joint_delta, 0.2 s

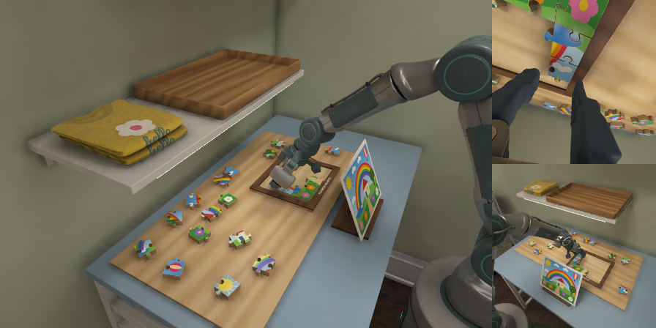R joints -4 21 111 15 20 -27, 630 68 63, 46 13 -88, -31 95 -2, 57. Torso joints 18. Base. Camera 80 747 694, 60 -59 -54, -71 -71 -1

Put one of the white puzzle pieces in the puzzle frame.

R451514456394533486500 B500500500
